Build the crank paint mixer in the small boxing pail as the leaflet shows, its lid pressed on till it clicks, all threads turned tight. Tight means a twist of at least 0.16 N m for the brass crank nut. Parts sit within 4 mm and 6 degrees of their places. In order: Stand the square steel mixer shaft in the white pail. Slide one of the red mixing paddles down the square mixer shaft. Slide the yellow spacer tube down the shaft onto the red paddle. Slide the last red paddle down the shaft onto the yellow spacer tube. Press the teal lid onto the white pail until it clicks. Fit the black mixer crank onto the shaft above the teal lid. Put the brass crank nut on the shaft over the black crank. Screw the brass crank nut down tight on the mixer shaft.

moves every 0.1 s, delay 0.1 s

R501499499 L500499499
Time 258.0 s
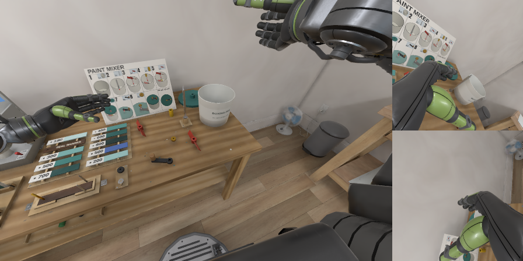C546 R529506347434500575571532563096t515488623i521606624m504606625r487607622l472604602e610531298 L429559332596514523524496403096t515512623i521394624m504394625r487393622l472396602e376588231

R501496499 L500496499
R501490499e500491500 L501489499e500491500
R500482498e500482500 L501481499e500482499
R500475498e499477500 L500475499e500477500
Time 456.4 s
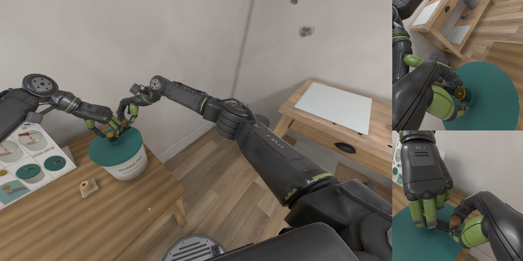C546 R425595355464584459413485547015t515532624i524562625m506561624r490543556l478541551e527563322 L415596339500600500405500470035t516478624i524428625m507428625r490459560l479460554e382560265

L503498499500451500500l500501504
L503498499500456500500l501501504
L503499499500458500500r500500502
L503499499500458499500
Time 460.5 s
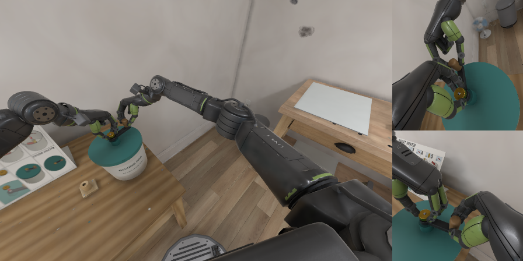C546 R425595355464584459413485547015t515532624i522563625m506561624r490543556l478541551e527563322 L416596339500600500471500404018t515469623i524436625m506435625r490457556l478458551e374564250

Lt501471487i497515494m500517492
Rt504531486m500488495 Lt501472489i497514495
L501498499500504500500t501473489m500516493
Rt504532485 L501498499500512500500m499516493
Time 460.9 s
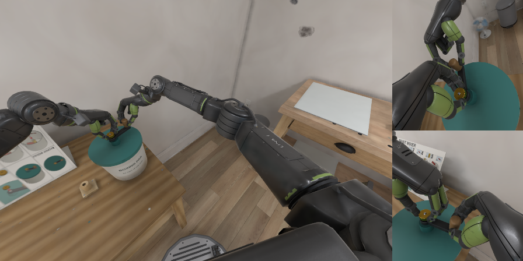C546 R425595355464584459413485547015t515532624i522563625m507561625r490543556l478541551e527563322 L416596339500600500468500405019t515469623i524436625m507435625r490457556l478458551e374564250

L501498498500517500500
L501498498500518500500t501473489
L502498499500519500500
Rt502531486m499489495 L502497499500519500500
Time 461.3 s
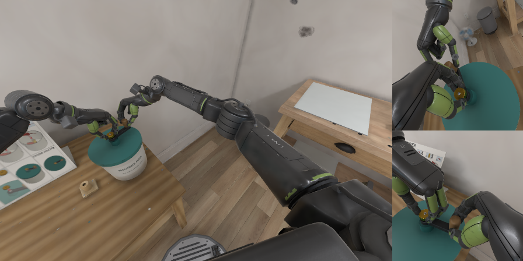C546 R425595355464584459413485547015t516532624i522563625m507561625r490543556l478541551e527563322 L415596339500600500448500415019t516469623i524436625m506435625r490457556l478458551e375564251

L502497498500519500500
L502498498500519500500
L502498498500515500500
Lt497472488
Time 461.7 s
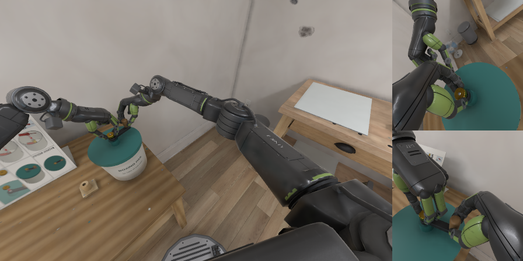C546 R425595355464584459413485547015t515532624i522563625m507561624r490543556l478541551e527563322 L415596339500600500426500433018t518469623i524436625m505436625r490457556l478458551e377565255

hold
hold
L502498498500505500500e502497505
L502498498500509500500t495472488i498516494
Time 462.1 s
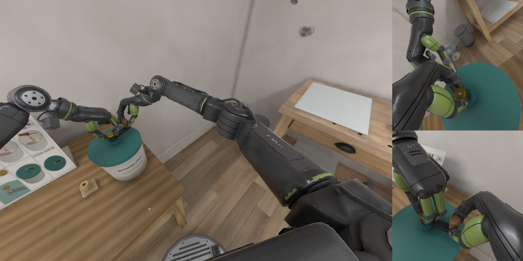C546 R425595355464584459413485547015t515532624i522563625m507561624r490543556l478541551e527563322 L415596339500600500423501436018t518469623i524436625m505436625r490457556l478458551e377565255

L502498498500507500500
hold
hold
L502498498500504501500t494472488i496514495
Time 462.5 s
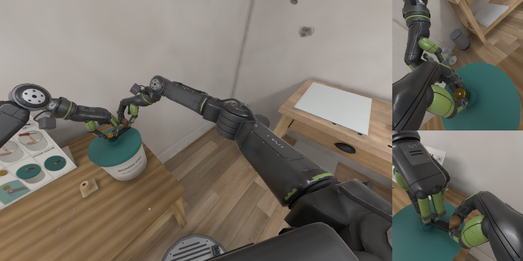C546 R425596355464584459413485547015t516532624i522563625m507561624r490543556l478541551e527563322 L415596339501600500420501440018t518469623i525437625m505436625r490457556l478458551e377565256

L502498498500507501500
L501498499500508500500
L501498500500507500500t499472488i499509497m500519492
Rt501532485i499482493
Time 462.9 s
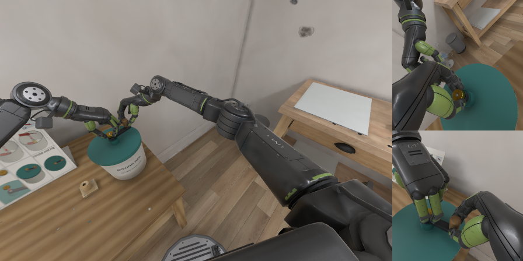C546 R425596355464584459413485547015t516532624i522563625m507561624r490543556l478541551e527563322 L415596339500600500414500449017t513469623i523440624m506434626r490457556l478458551e378565258

hold
L502498499500501500500
hold
Lt499473489i498507498m499518492
Rt500531485 L502498499500501500500
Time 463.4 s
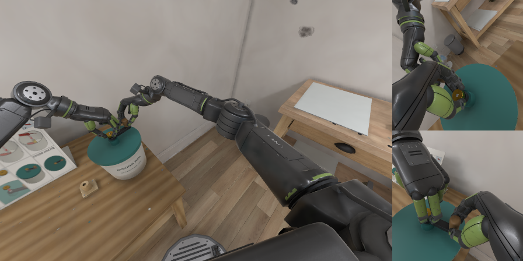C546 R425596355464584459413485547015t516532624i524563625m507561624r490543556l478541551e527563322 L415596339500600500414500450017t513469623i524441624m506434626r490457556l478458551e379565258

L502498499500506500500
L502498499500511500500t499474490
L502498500500514501500
L502498500500513501500
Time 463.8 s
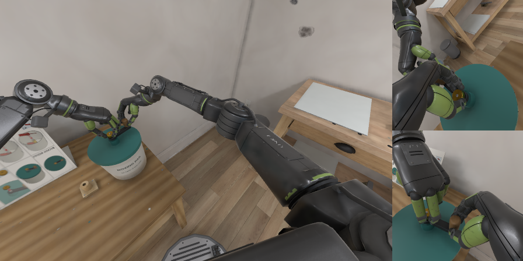C546 R425596356464584460413485547015t516532623i524563625m507561624r490543556l478541551e527563322 L415596339500600500408500462015t514468623i523443623m506434626r490457556l478458551e380565261

L501498500500508500500t498476490i500503498
Lt498477490i500501499
Lt498478491m500517492
Lt498477491
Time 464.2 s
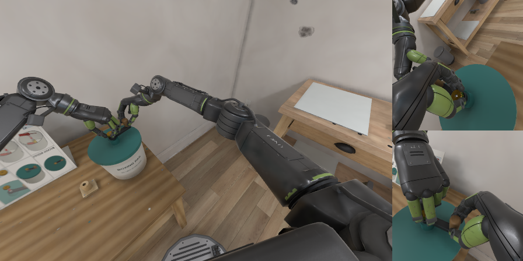C546 R425596356463584460413485547015t516532623i524563625m507561624r490543556l478541551e527563322 L415596339501600500405500469014t515467623i523443623m507434625r490457556l478458551e381565263

Lt498482493m499514494
Lt499494498i500501500m499505499
Lt500501500i500499500m499499500
Lt500503500i500497500m500497500
Lt499504500i500495500m500495500
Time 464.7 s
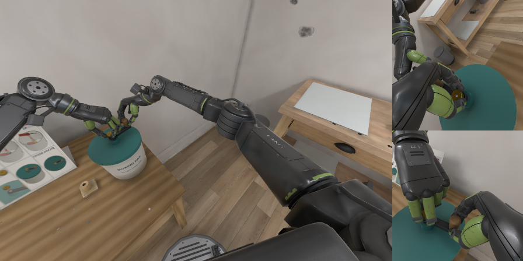C546 R425595356463584460413485547015t515532623i524563625m507561624r490543556l478541551e527563322 L415596339501600500405500469017t515470623i523442623m506433626r490457556l478458551e381565263

Lt499509500i500488501m500492499r500502504l500502504
Lt499510501i500485502m500496500l500501503
Lr500502507l501502506
Lt500503501i501496501m500501500r500500504
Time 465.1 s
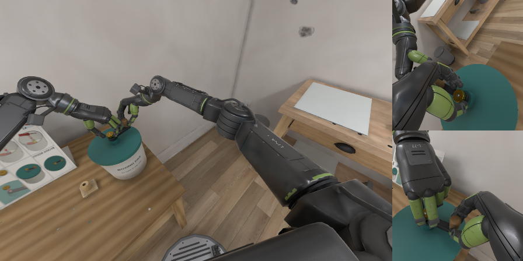C546 R425596355464584459413485547015t515533623i524563625m507562624r490543556l478541551e527563322 L415596339500600500405500469037t514479624i523428624m506426625r490459559l478460554e382565263

Lt501499500r500500504l500500503
Lr500500502l500500502
Lr500500502l500500502
Lr500500502l501501502
